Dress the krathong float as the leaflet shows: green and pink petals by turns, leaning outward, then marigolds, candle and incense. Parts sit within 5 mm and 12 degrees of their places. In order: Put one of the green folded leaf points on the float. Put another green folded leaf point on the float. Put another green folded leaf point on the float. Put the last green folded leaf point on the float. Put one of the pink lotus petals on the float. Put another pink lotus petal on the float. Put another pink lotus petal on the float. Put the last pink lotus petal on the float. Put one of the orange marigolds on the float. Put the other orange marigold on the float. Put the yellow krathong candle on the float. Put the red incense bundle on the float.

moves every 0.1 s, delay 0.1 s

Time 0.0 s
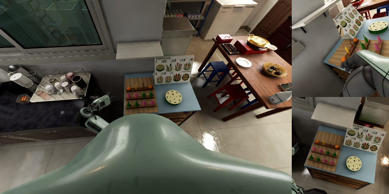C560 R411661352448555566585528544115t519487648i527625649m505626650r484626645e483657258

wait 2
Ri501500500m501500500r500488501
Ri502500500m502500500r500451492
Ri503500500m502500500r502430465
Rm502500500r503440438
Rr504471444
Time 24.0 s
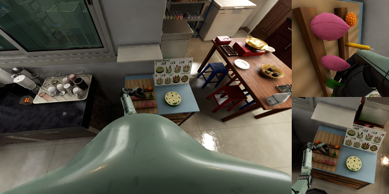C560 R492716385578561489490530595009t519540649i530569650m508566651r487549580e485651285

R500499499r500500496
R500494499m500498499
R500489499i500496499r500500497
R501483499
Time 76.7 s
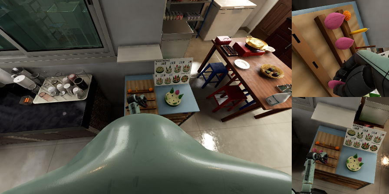C560 R497713357552583479491529595004t520544649i531567651m508567650r486549575e497659258

R508475505500497500500
R517474511500494500500
R529479518499489500500
R539485523499484500500
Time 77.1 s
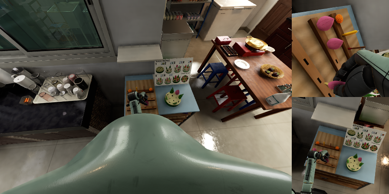C560 R503702360553583483485529594004t519544649i531566651m509568650r486549575e498659260

R545490526500482500500t502505499m499497499r500501499
R547494526501482499500
R546497526501482499500
R546499526500482500500
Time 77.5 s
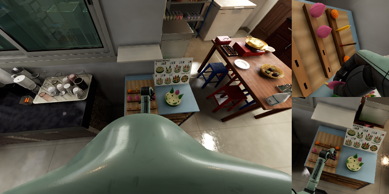C560 R523699372556583497460530587004t519544649i531566651m508567650r486550574e501657267

R547501527500481500500
R547502527501481500500
R544504525501483500500
R541505523501484500500
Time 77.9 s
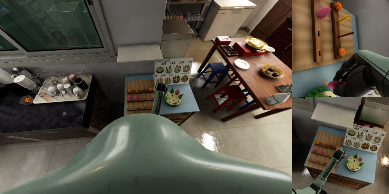C560 R543699385554583513437529572004t519544649i531566651m508567650r486550574e510654279

R534508520500488500500
R526511515500492499500
R515512509
R506510503501499500500
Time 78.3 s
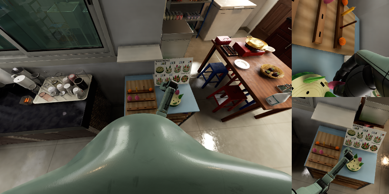C560 R557704393551583521427530561004t519544649i531566651m508567650r486550574e517649288

R500505500
R499501499
hold
hold
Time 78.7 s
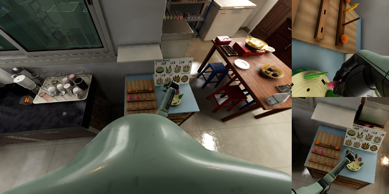C560 R557706394551583522426529561004t519544649i531566651m508567650r486550574e518649288

R500504500t502507498
R500506500t503512496i498493498m500495498r500500499
R500504500t503517494i498491497m500493497r500500497
Rt503517494i498490496
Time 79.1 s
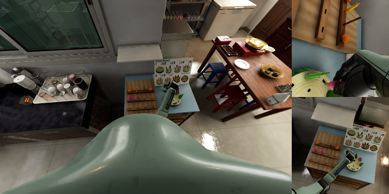C560 R558707394551583522426529561003t520545649i531566651m508567650r486550574e518649288

Rr500501497
Rm499492496r500501497
R499500500r500501497
R498502501
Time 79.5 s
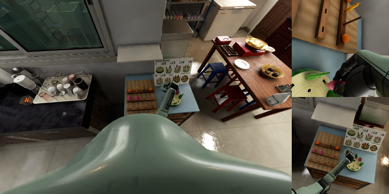C560 R557707394551583522426529561002t520545649i532565650m508567650r486551569e517649288

R496503501
R496504501500499499500
R498505501
R499505500500500500500
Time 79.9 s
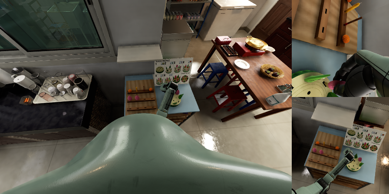C560 R556709394552583523426530560002t520545649i532565650m508566649r486551568e517649288

R500505500
R500506500
R500505500
R500505500
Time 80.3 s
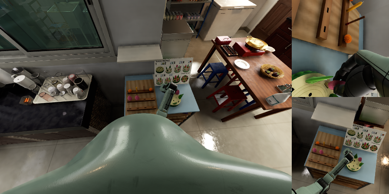C560 R556711394552583522426530561002t520545649i532565650m508566649r486551568e517649288

R500505500
R500505500
R500506500
R500506500
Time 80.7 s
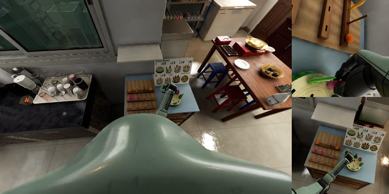C560 R556714394552583522426530561002t520545649i532565650m508566649r486551568e517649288

R500505500
R500503500
hold
hold
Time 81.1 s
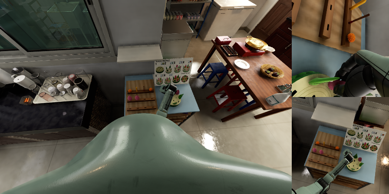C560 R556715394552583523426530561002t520545649i532565650m508566649r486551568e517649288

Rt502509497i498494498m500496498
Rt500501500i500499500m500499500
Rt500499500i500501500m500501500
hold
Ri500501500m500501500
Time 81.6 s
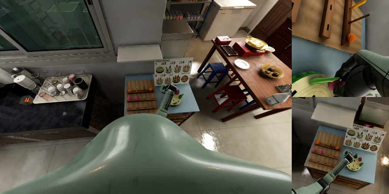C560 R556715394552583523426529561005t519543649i532566651m508567650r486551568e517649288

Rt501500500i500502500m500502500
Rt501496500i500505500m500505500
Rt500493499i499509499m500507500r500498505
Ri499507499r500497507
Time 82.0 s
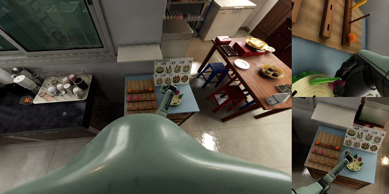C560 R556716394552583522426530561010t520541649i532570650m508570649r486551568e517649288

Rt500498500r500498508
Ri500501500r500500506
Rr500500504
R499497500t500501500r500500503
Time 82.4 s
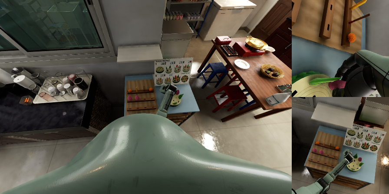C560 R556716394552583522426529561019t520537649i531575650m508575650r486548577e517649288

R498491501
R496484503
R495477505
R492474505499500500500
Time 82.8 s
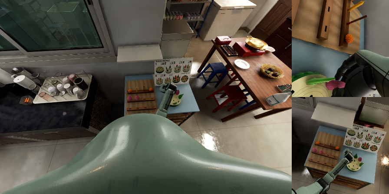C560 R555710395551583523426529561019t520537649i531575650m508575650r486548579e517649289

R488475504498502501500
R481479503497505502500
R473484502495509504500
R468489500493512506500t500499500i500501500m500501500
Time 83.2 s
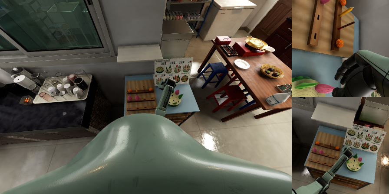C560 R548700396551585517429530563019t520537649i531575650m508575650r486548579e514649291

R466492499492513507500
R466495498492514508500m500501500
R467497498493515509500
R468498498493515509500
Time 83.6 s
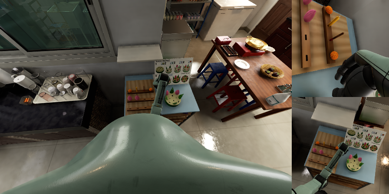C560 R533697395542591497440530574020t520537649i531576650m508576650r486548579e510647295

R468498497493514509500
R468499496494514509500
R468499496495514510500
R468499496495514510500
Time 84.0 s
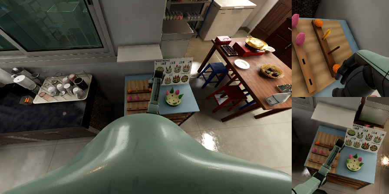C560 R518697392527594481453531583021t520536649i531576650m508576650r486548579e507646297

R468500496495514510500
R468500496496514511500
R468501495497515511500
R469502495497515511500
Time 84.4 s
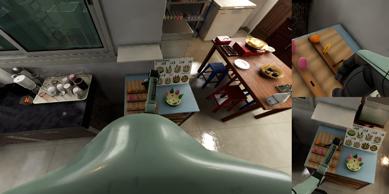C560 R503697390507595470467530590021t520536649i531576650m508576650r486548579e504647297

R469503494497514511500
R469503494498514511500
R469505493498514511500
R471507492499512509500
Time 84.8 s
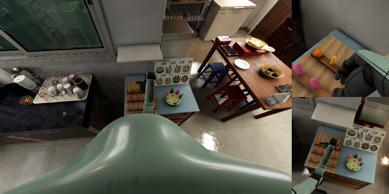C560 R488698387484593468483530594021t520536649i531576650m508576650r486548579e502649292

R474510492500509507500
R480512492500505504500
R490511495500502502500
R497509497
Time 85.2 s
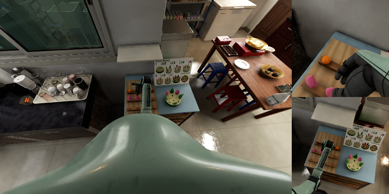C560 R477703384473591469491530595021t520536649i531576650m508576650r486548579e500651287

hold
hold
hold
hold
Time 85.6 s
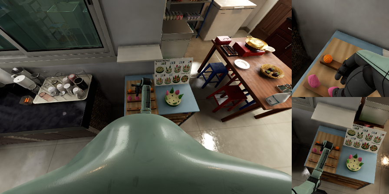C560 R477704384472591469491530595021t520536649i531576650m508576650r486548579e500652287

R500505499
R501511497
R502518495
R501522493
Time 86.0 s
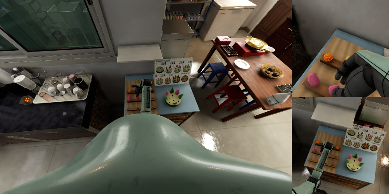C560 R477709382472591469491530595021t520536649i531576650m508576650r486548579e500652285

R500520493
R500516495t500502500i500499500m500499500
R501510497t500505500i500496500m500495500
R501507498t500505500
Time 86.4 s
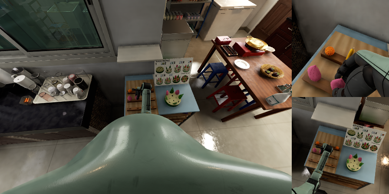C560 R478716380472591469491530595018t520538649i531575650m508575650r486548579e500653283

Rt500505500i500495500m500495500
Rt500505500i500495500m500495500
Rt500504500i500495500m500495500
Rt500504500i500495500m500495500
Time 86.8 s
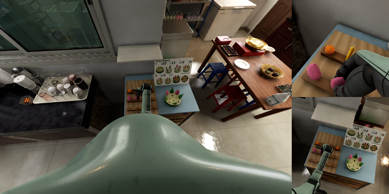C560 R478717380472591469491530595006t520544649i531569650m508568650r486548579e500653283

Rt499500500i500495500m500500499
Rt500503499i499499500m500499499
Rt500505498i499500499m500498499r500500498
Rt500506498i499500499r500500497
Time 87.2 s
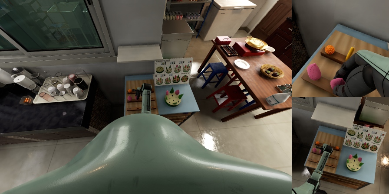C560 R478717380472591469491530595005t520544649i531568650m508568650r486548579e500653283

Ri500498499m500497499r500500497
R500494500t500504499r500501497
R500488500
R500482500
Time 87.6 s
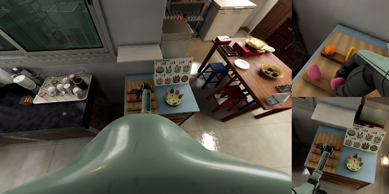C560 R478714380472591469491529595004t519545649i531568650m508568650r486549575e500653283

R500478499
R503471500500495501500
R507466500500490501500
R511469500499486500500
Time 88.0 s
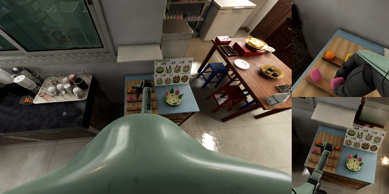C560 R479702380474591468484529595004t519544649i531568650m508567650r486549575e501653284

R514475499499482500500
R516481499499481500500
R519484499499481500500
R520487498499481500500
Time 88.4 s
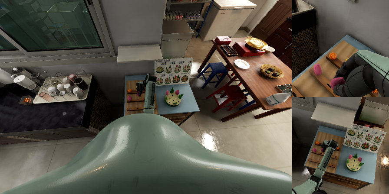C560 R486693379484591462459529587004t519544649i531568650m508567650r486549575e504649292

R522490497500481500500
R523493497500481500500
R523494497499482500500
R523495497499482500500
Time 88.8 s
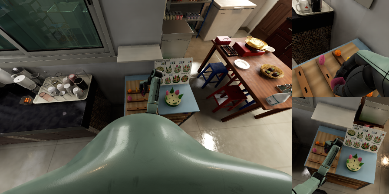C560 R497689377496591459437529571004t519544649i531568650m508567650r486549575e508645299

R522497497500481500500
R522498496501482500500
R522499496502482500500
R522499496505483498500
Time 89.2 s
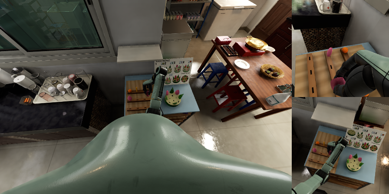C560 R507689376507592461419528551004t519544649i531568650m508567650r486549575e512642304

R520499495508484497500
R518500494510485497500
R517499494511486496500
R517499495511486495500
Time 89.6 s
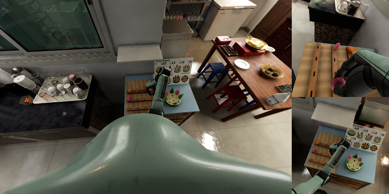C560 R516688374519596478410526535004t519544649i531568650m508567650r486549575e513644300

R518500495510486494500t501504499r500500499
R519501495508486493500
R519501494507486492500
R519500495507485491500
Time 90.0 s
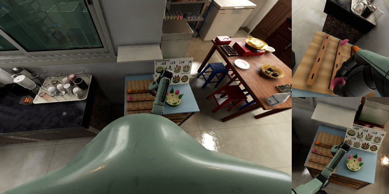C560 R525689373531595497407531519004t520544649i531568650m508567650r486549574e513647294

R519500495506485490500
R520501495504485490500
R521502494503485490500
R521502495501485489500
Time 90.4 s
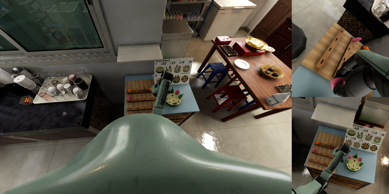C560 R535689371543589513410544500004t520544649i531568650m508567650r486549574e513649290

R522503495500485489500
R522503496498485489500
R522504496496485490500
R521506496495485491500
